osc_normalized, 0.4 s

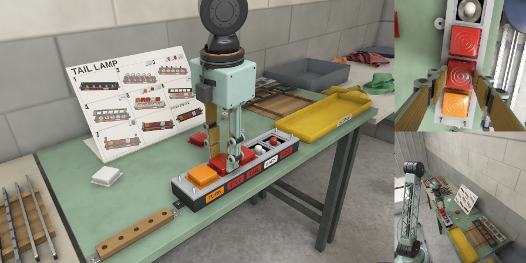R 670 53 76, 1 -8 -100, -75 65 -6, 53. Base. Camera 606 619 444, 19 -86 -46, -98 -19 -5

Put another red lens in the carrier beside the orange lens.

[0.000, -0.019, -0.025, 0.125, 0.005, -0.001, 0.44, 0.000, 0.000, 0.000]
